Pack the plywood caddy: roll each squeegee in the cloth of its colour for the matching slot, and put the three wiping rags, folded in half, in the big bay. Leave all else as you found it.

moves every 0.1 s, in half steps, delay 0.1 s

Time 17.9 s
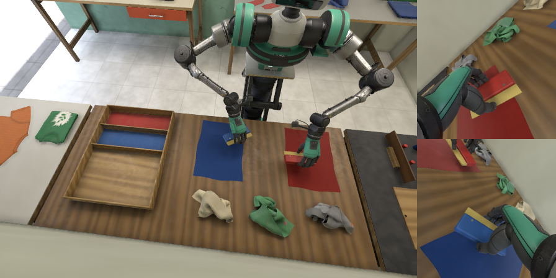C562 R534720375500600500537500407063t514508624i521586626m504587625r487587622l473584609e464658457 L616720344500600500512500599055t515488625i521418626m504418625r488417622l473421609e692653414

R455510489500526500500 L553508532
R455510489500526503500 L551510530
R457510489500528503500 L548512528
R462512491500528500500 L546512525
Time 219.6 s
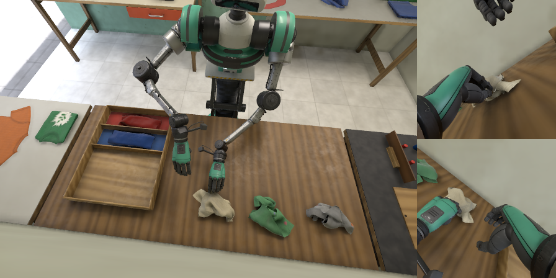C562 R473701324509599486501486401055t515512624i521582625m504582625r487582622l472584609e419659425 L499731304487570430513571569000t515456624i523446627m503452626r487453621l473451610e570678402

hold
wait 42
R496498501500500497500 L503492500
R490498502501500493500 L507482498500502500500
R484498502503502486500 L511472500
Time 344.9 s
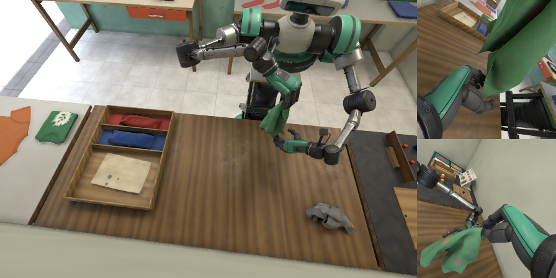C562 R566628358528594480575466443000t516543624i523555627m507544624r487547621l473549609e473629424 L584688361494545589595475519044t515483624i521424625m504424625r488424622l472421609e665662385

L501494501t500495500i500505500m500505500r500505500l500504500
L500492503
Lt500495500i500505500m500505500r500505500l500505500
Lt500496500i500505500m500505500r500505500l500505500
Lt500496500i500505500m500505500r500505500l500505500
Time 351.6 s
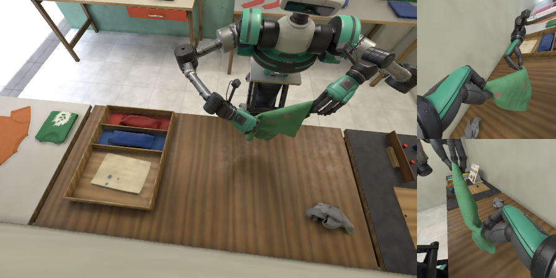C562 R546664359556571543566493425000t516543624i523555627m507544624r487547621l473549609e470644432 L591632356473595487570529565000t515460625i521451625m505453625r488453622l473451610e694633393

R508536497513500493500e508510489 L490468502486494497500
R506524497508500494500 L493478502489496497500
R503514500 L497488503
hold
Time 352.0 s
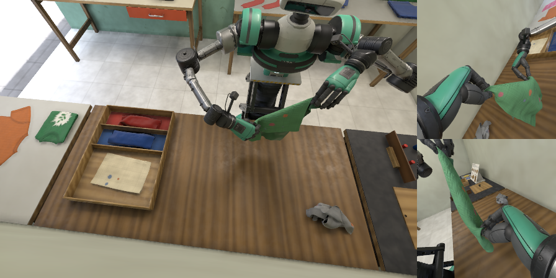C562 R547670358559564548565496425000t516543624i523555627m507544624r487547621l473549609e472646430 L589626356475594477568534565000t515460625i521451625m505453625r488453622l473451610e692630391

hold
L500498500
hold
hold
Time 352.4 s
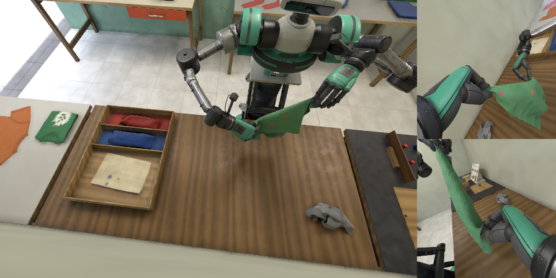C562 R547671358559564548565496424000t516543624i523555627m507544624r487547621l473549609e472646430 L589626356475594477568534565000t515460625i521451625m505453625r488453622l473451610e692630391

Rt503530485i497479491m498495497r500501500l499500500
Rt501514493i498491496m497505500r499509502l497509501
Rt500490500i499512500m499521503r499522502l498518501
Rt501478501i501519499m500527503r499527500l500525500
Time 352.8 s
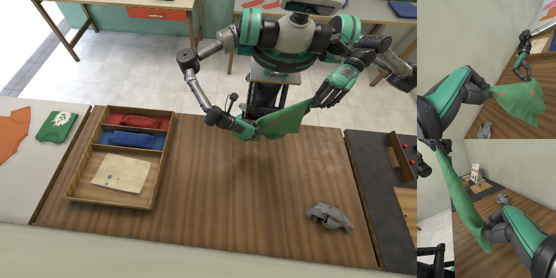C562 R547671358559564548565496424000t514544623i521557627m504547624r487552622l471553610e472646430 L589626356475594477568534565000t515460625i521451625m505453625r488453622l473451610e692630391

Rt501474502i499519499m499527503r500520499
Rt500479501i500514499m500514499r502510498
Rt500490499i500505499m500507498r502504499l501506499
Rt500497499
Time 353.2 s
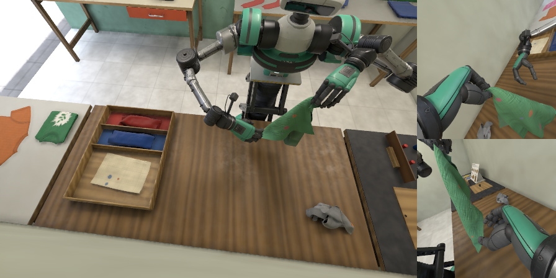C562 R547671358559564548565496424042t515519625i521576626m504575626r487576622l472575610e471646430 L589626356475594477568534565000t515460625i521451625m505453625r488453622l473451610e692630391

Rr500501500
hold
hold
hold
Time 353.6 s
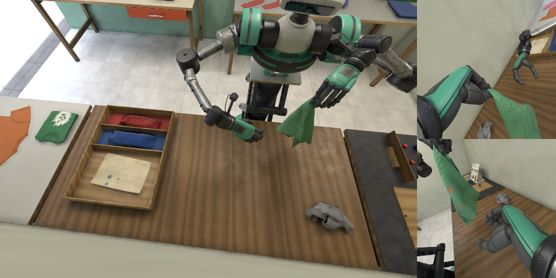C562 R547671358559564548565496424044t515518624i521576625m504577625r488577621l472579609e471646430 L589626356475594477568534565000t515460625i521451625m505453625r488453622l473451610e692630391

R500500500501500499500
R496502499503498500500
R489504497504498499500
R482506496504498496500
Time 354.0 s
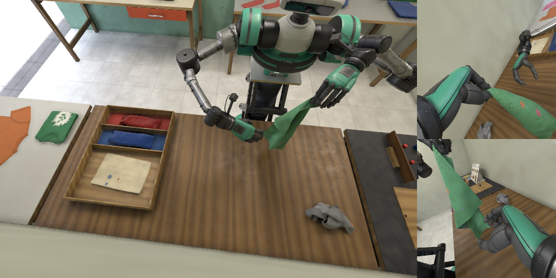C562 R547671358559564550566497425044t515518624i521576625m504577625r488577621l472579609e472647430 L589626356475594477568534565000t515460625i521451625m505453625r488453622l473452610e692630391

R473510496506498494500
R467514493508498494500
R465514493510496496500
R463516492511496494500
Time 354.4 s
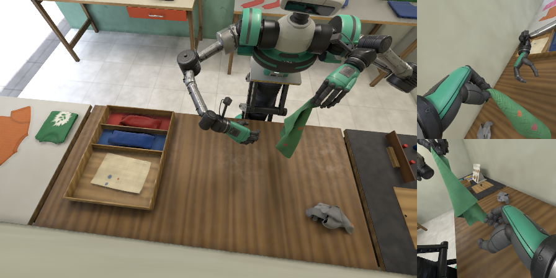C562 R541673357561559553567498426044t515518624i521576625m504577625r488577621l472579609e473648429 L589626356475594477568534565000t515460625i521451625m505453625r488453622l473452610e692630391

R463516492510496493500
R462516491508498494500
R465514491506498494500
R469512492
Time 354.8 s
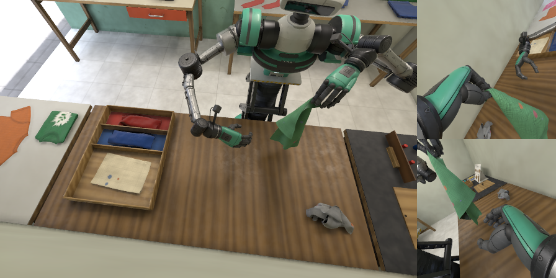C562 R533676355562552558568500427044t515518624i521576625m504577625r488577621l472579609e475650426 L589626356475594477568534565000t515460625i521451625m505453625r488453622l473452610e692630391

R476510493503500497500
R482506496
R487504496
R493502499
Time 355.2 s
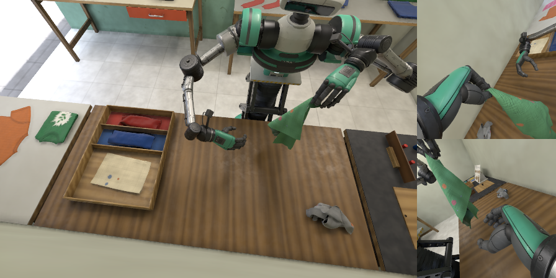C562 R528678354563550559569500427044t515518624i521576625m504577625r488577621l472579609e476651425 L589626356475594477568534565000t515460625i521451625m505453625r488453622l473452610e692630391

hold
R500500500
hold
hold
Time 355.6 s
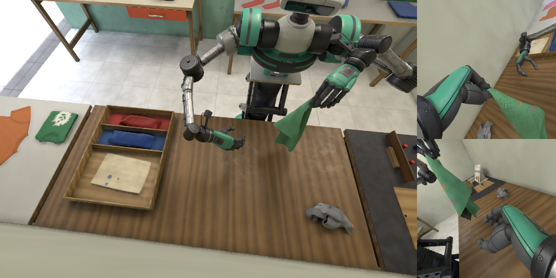C562 R528678354563550559569500427044t515518624i521576625m504577625r488577621l472579609e476651425 L589626356475594477568534565000t515460625i521451625m505453625r488453622l473452610e692630391

hold
hold
hold
hold
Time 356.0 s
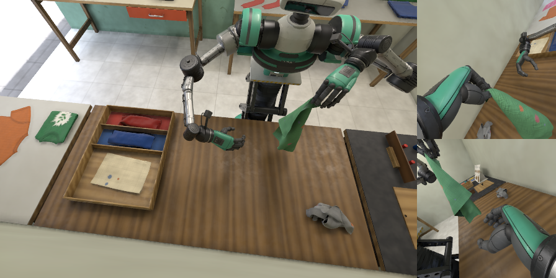C562 R528678354563550559569500427044t515518624i521576625m504577625r488577621l472579609e476651425 L589626356475594477568534565000t515460625i521451625m505453625r488453622l473452610e692630391

hold
hold
hold
hold
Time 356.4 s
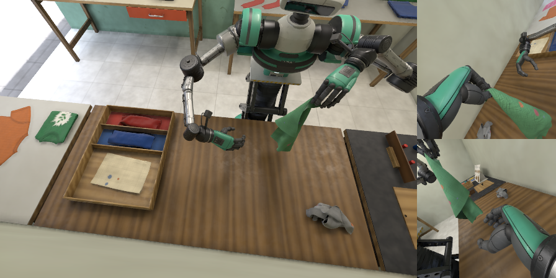C562 R528678354563550559569500427044t515518624i521576625m504577625r488577621l472579609e476651425 L589626356475594477568534565000t515460625i521451625m505453625r488453622l473452610e692630391

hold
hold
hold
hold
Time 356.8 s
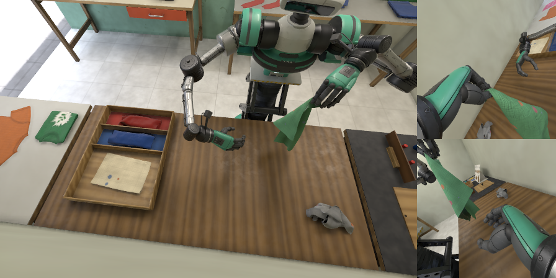C562 R528678354563550559569500427044t515518624i521576625m504577625r488577621l472579609e476651425 L589626356475594477568534565000t515460625i521451625m505453625r488453622l473452610e692630391

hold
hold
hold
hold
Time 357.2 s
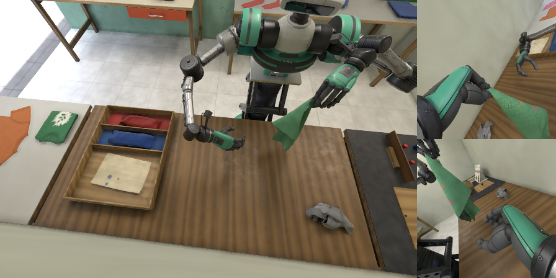C562 R528678354563550559569500427044t515518624i521576625m504577625r488577621l472579609e476651425 L589626356475594477568534565000t515460625i521451625m505453625r488453622l473452610e692630391

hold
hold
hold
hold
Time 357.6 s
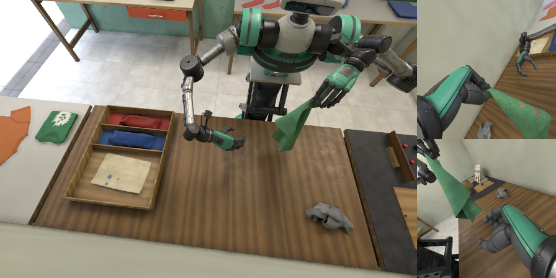C562 R528678354563550559569500427044t515518624i521576625m504577625r488577621l472579609e476651425 L589626356475594477568534565000t515460625i521451625m505453625r488453622l473451610e692630391

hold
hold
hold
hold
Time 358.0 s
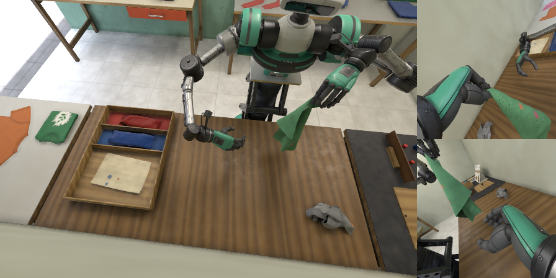C562 R528678354563550559569500427044t515518624i521576625m504577625r488577621l472579609e476651425 L589626356475594477568534565000t515460625i521451625m505453625r488453622l473452610e692630391

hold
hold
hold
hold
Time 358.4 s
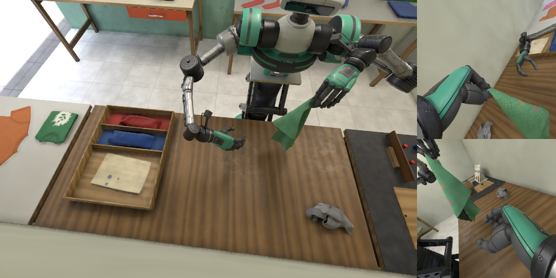C562 R528678354563550559569500427044t515518624i521576625m504577625r488577621l472579609e476651425 L589626356475594477568534565000t515460625i521451625m505453625r488453622l473452610e692630391

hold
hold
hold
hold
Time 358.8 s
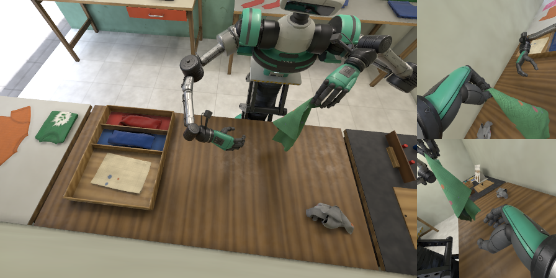C562 R528678354563550559569500427044t515518624i521576625m504577625r488577621l472579609e476651425 L589626356475594477568534565000t515460625i521451625m505453625r488453622l473452610e692630391

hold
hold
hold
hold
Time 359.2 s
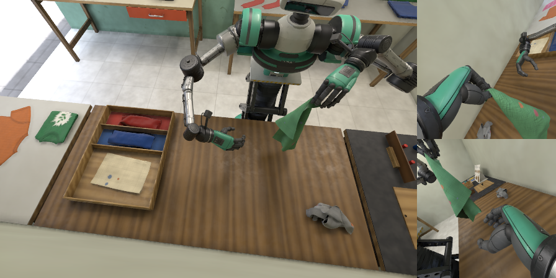C562 R528678354563550559569500427044t515518624i521576625m504577625r488577621l472579609e476651425 L589626356475594477568534565000t515460625i521451625m505453625r488453622l473452610e692630391

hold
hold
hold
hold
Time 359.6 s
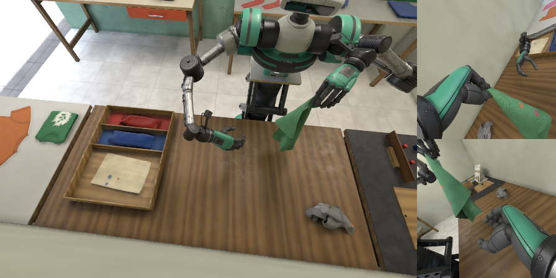C562 R528678354563550559569500427044t515518624i521576625m504577625r488577621l472579609e476651425 L589626356475594477568534565000t515460625i521451625m505453625r488453622l473451610e692630391

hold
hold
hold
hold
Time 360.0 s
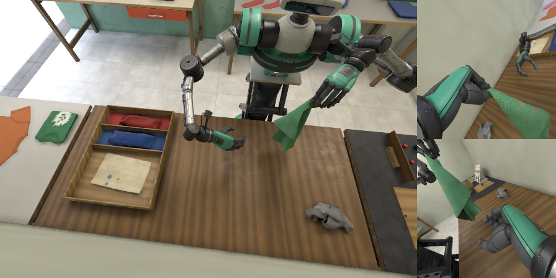C562 R528678354563550559569500427044t515518624i521576625m504577625r488577621l472579609e476651425 L589626356475594477568534565000t515460625i521451625m505453625r488453622l473452610e692630391

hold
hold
R501498499 L500498500500504500500
R506498497500498500500 L500498500500508500500
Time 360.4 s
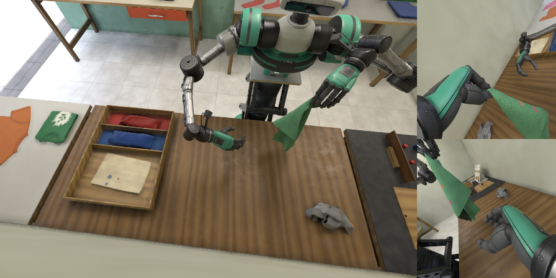C562 R528678354563550559569500427044t515518624i521576625m504577625r488577621l472579609e476651425 L589626356475594477569534564000t515460625i521451625m505453625r488453622l473452610e692630391

R510496496 L501498499500514500500
R513494493501498499500 L501500499501518499500
R514492491501496499500 L500500500500522497500
R517492491 L500498500500526497500
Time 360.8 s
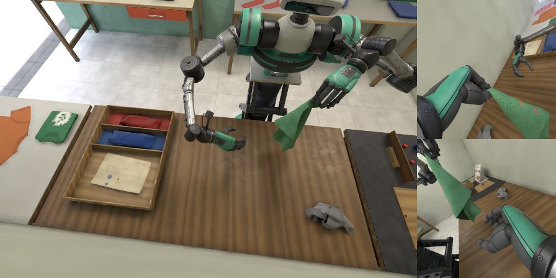C562 R530677353563549560570500428044t515518624i521576625m504577625r488577621l472579609e477651423 L589626356474594480575533557000t515460625i521451625m505453625r488453622l473452610e692631392

R520492491500496500500 L500496500500530497500
R518490490500496500500 L501498499503530497500
R518490490500496500500e510492481 L499498499503530497500
R520490491501496499500 L500498497501530499500
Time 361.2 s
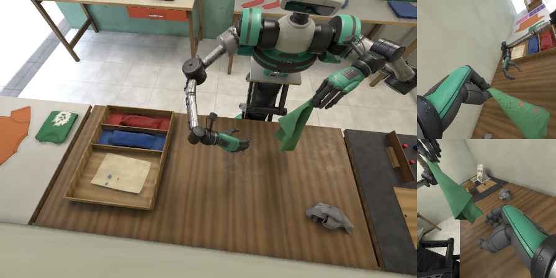C562 R533676351561549562572500430044t515518624i521576625m504577625r488577621l472579609e480651419 L589625356472595486586531541000t515460625i521452625m506452625r488453622l473452610e691633391

R520490491 L499498499500530497500
R520492491500496500500 L500500500500530497500
R518492493500496500500 L500498500500528497500
R518490493500496500500 L501498499503528497500
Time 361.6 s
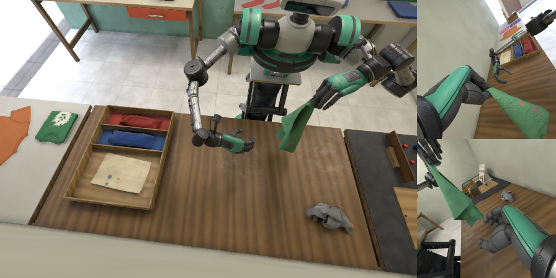C562 R537674349559549564574500432044t515518624i521576625m504577625r488577621l472579609e482650416 L589625356472596493593529522000t514460625i521452625m506452625r488453622l473452610e688635388

R518490493500496500500 L500498497501530496500
R518490493500496500500 L499500499500530497500
R520492494501496499500 L499500499500530497500
R520492494501496499500 L500500500499528496500
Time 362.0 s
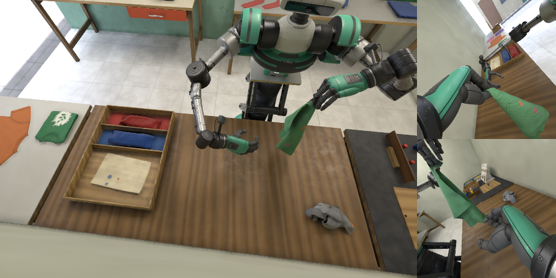C562 R541672348557548566576500434044t515518624i521576625m504577625r488577621l472579609e485650413 L589625356473596499596527502000t514460625i521452625m506452625r488453622l473452610e683636385

R520490494501496499500 L500498500499530496500
R520490494500496500500 L500498500499530496500
R518490496500496500500 L500498500500530497500
R518492496500496500500 L499500499500528497500e476490488
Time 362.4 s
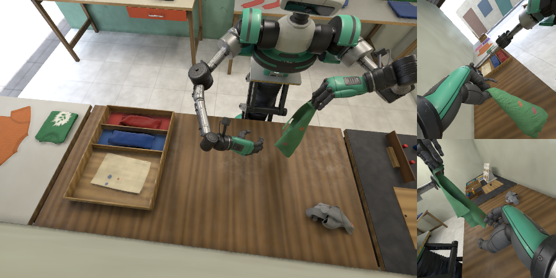C562 R545670346556548568577500437044t515518624i521576625m504577625r488577621l472579609e487650410 L589625356476597504595524482000t514460625i521453625m506451626r488453622l473452610e677635382

R518492496501496499500 L499500499499528496500
R520492497501496499500 L500500500499528496500
R517490497500496500500 L499498501499526496500
R514492497 L497498500500522497500
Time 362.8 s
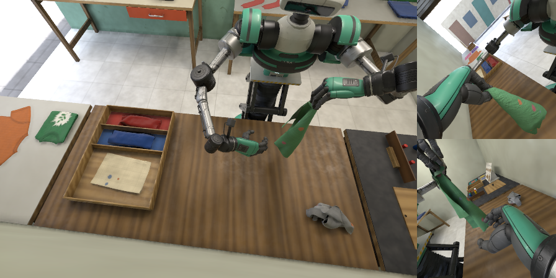C562 R549669346554547570579500439044t515518624i521576625m504577625r488577621l472579609e490650407 L589625356479598508590522463000t513460625i521453625m506451626r488453622l473452610e671633379

R511494497500498500500 L500498500499516499500
R508496500 L500500500499510499500
L500500500500506500500
hold
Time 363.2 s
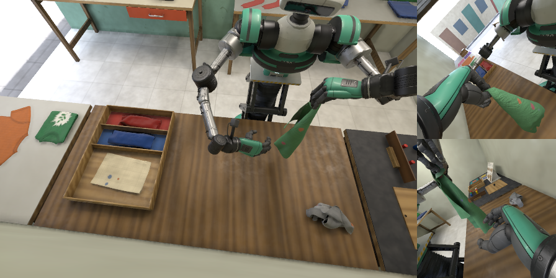C562 R551668345553547571580500440044t515518624i521576625m504577625r488577621l472579609e491649406 L589625356482598510586521454000t513460625i521453625m506451626r488453622l473452610e668633378

R500500500
hold
hold
hold
